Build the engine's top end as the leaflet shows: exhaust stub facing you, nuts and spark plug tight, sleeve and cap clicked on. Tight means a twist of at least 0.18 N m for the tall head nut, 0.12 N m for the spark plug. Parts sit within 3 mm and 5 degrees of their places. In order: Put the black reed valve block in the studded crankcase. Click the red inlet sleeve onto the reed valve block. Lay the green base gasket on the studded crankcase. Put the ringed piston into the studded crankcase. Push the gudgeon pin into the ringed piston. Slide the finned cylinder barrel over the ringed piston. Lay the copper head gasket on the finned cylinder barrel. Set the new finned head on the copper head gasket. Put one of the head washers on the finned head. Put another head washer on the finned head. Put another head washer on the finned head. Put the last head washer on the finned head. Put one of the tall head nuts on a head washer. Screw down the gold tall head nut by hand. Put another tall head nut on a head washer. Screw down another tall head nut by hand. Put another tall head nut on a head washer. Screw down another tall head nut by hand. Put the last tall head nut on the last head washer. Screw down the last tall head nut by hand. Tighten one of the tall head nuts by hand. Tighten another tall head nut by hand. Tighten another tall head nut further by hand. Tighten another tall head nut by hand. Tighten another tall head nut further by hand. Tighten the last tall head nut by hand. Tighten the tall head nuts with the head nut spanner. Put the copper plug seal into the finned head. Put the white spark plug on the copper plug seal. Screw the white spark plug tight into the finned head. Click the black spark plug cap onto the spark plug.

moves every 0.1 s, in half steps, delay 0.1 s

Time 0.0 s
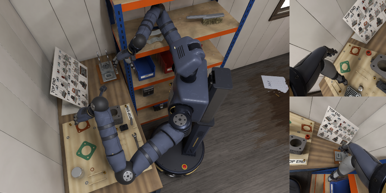C556 R464709446500600500401500515096t515488623i521606624m504606625r487607622l472604602e517663519 L425712359500600500599500485096t515512623i521394624m504394625r487393622l472396602e476707293

hold
E493497
E474490
E446480
E415469
E387458
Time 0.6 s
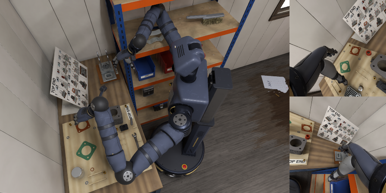C556 R464709446500600500401500515096t515488623i521606624m504606625r487607622l472604602e517663519 L425712359500600500599500485096t515512623i521394624m504394625r487393622l472396602e476707293

E364449
E348443
E340440
E340440
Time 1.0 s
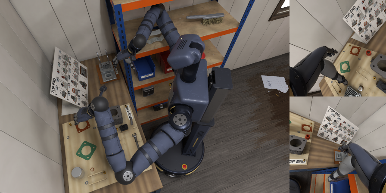C556 R464709446500600500401500515096t515488623i521606624m504606625r487607622l472604602e517663519 L425712359500600500599500485096t515512623i521394624m504394625r487393622l472396602e476707293

E349443
E365450
E389458
E418469
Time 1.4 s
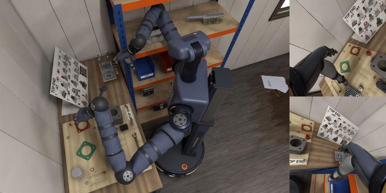C556 R464709446500600500401500515096t515488623i521606624m504606625r487607622l472604602e517663519 L425712359500600500599500485096t515512623i521394624m504394625r487393622l472396602e476707293

E451481
hold
hold
hold
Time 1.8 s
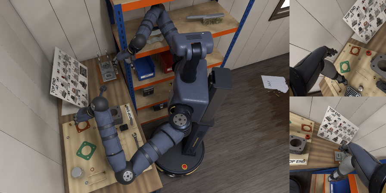C556 R464709446500600500401500515096t515488623i521606624m504606625r487607622l472604602e517663519 L425712359500600500599500485096t515512623i521394624m504394625r487393622l472396602e476707293

hold
hold
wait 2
E509503
E527507
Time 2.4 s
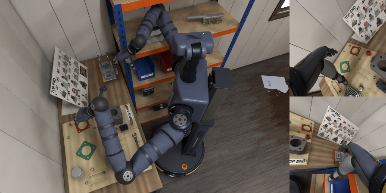C556 R464709446500600500401500515096t515488623i521606624m504606625r487607622l472604602e517663519 L425712359500600500599500485096t515512623i521394624m504394625r487393622l472396602e476707293

E551512
E577518
E602524
E625530
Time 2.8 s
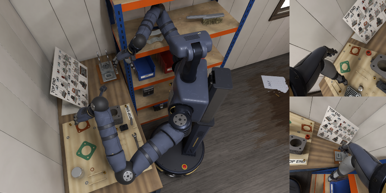C556 R464709446500600500401500515096t515488623i521606624m504606625r487607622l472604602e517663519 L425712359500600500599500485096t515512623i521394624m504394625r487393622l472396602e476707293

E644534
E659537
E670540
E676541
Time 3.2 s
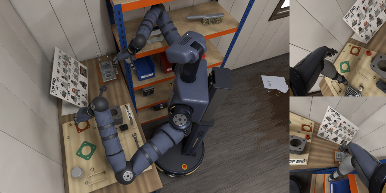C556 R464709446500600500401500515096t515488623i521606624m504606625r487607622l472604602e517663519 L425712359500600500599500485096t515512623i521394624m504394625r487393622l472396602e476707293

E677542
E674541
E665539
E652536
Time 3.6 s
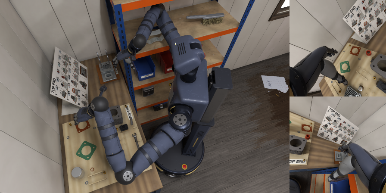C556 R464709446500600500401500515096t515488623i521606624m504606625r487607622l472604602e517663519 L425712359500600500599500485096t515512623i521394624m504394625r487393622l472396602e476707293

E634531
E613526
E589521
E562515
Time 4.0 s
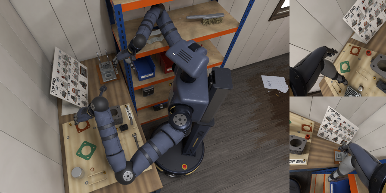C556 R464709446500600500401500515096t515488623i521606624m504606625r487607622l472604602e517663519 L425712359500600500599500485096t515512623i521394624m504394625r487393622l472396602e476707293

hold
hold
hold
hold
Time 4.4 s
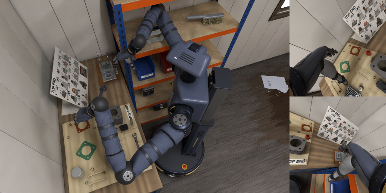C556 R464709446500600500401500515096t515488623i521606624m504606625r487607622l472604602e517663519 L425712359500600500599500485096t515512623i521394624m504394625r487393622l472396602e476707293

hold
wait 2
R516498488500488500500 L500500476500512500500
R533494474500476500500 L500500449500524500500
R545490463500470500500 L502498429500530500500
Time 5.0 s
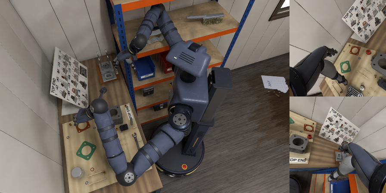C556 R466709444500600500400500509096t515488623i521606624m504606625r487607622l472604602e517663519 L425712356500600500598500479096t515512623i521394624m504394625r487393622l472396602e477708291

R552490459500466500500 L501500422500534500500
R552490459500464500500 L499500421500536500500
R549492462500464500500 L499500423500538500500
R551492464500464500500e507494499 L498500425500536500500
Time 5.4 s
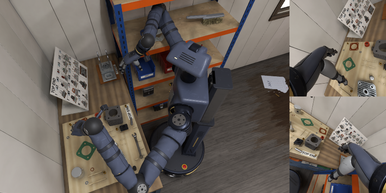C556 R476707437500600500401500486096t515488623i521606624m504606625r487607622l472604602e519663520 L425712341500600500591500458096t515512623i521394624m504394625r487393622l472396602e489709280

R551492461499464498500e506492498 L498500428500534500500
R552490459499464498500 L500500436501530502500
R551492461499464498500 L499498448501526502500
R549492462499464498500 L501500470500516500500
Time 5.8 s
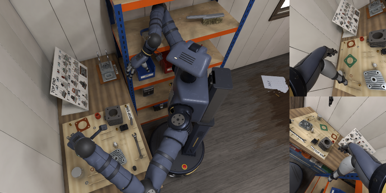C556 R489704427499600500410500457096t515488623i521606624m504606625r487607622l472604602e519661519 L425712324500600501576501435096t515512623i521394624m504394625r487393622l472396602e497709275

R546492465499466498500 L501500492
R542494469500470500500
R536494474500476500500
R521496484499486498500
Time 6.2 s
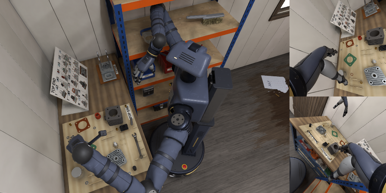C556 R497703421499600500421500438096t515488623i521606624m504606625r487607622l472604602e517660517 L425712322500600501572501431096t515512623i521394624m504394625r487393622l472396602e499709274

hold
hold
hold
hold
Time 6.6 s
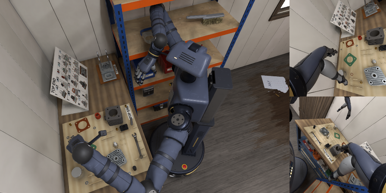C556 R500703419500600500425500433096t515488623i521606624m504606625r487607622l472604602e516660516 L425712322500600501573501431096t515512623i521394624m504394625r487393622l472396602e499709274

B500500495
B500500486
B500500476
L498500504 B500500466
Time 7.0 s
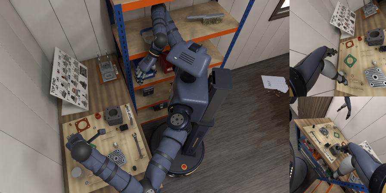C556 R501703420500600500424500436096t515488623i521606624m504606625r487607622l472604602e518660517 L423712325500600501571501429096t515512623i521394624m504394625r487393622l472396602e496709275

B500500457
B500500449
R501500501 B500500442
L500498503 B500500436
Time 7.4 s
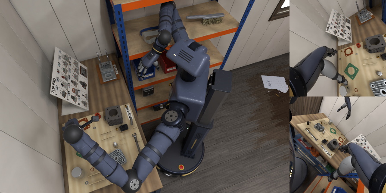C556 R503703427500600500417500445096t515488623i521606624m504606625r487607622l472604602e533660522 L416712342500600501562501422096t515512623i521394624m504394625r487393622l472396602e481709284

B500500430
B500500426
B500500422
R502498501 B500500420
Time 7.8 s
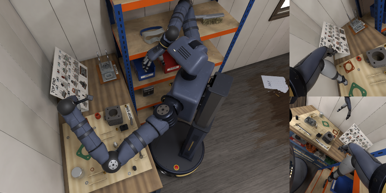C556 R512703441500600500406500466096t515488623i521606624m504606625r487607622l472604602e560660526 L406712379500600501542501409096t515512623i521394624m504394625r487393622l472396602e459709304

B500500419
B500500420
B500500421
B500500424
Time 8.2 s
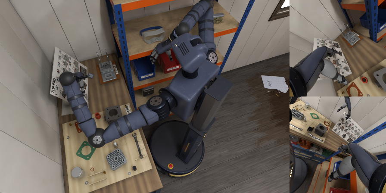C556 R524702453500600500401500490096t515488623i521606624m504606625r487607622l472604602e590660523 L406712418500600501519500402096t515512623i521394624m504394625r487393622l472396602e439709333

B500500428
B500500433
B500500439
B500500447
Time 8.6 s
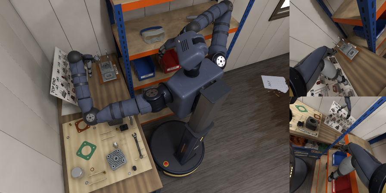C556 R535702459500600500400500509096t515488623i521606624m504606625r487607622l472604602e617660514 L413712448500600500500500400096t515512623i521394624m504394625r487393622l472396602e428709362

L500500498 B500500455
B500500463
B500500472
R498500498 L498500498 B500500482
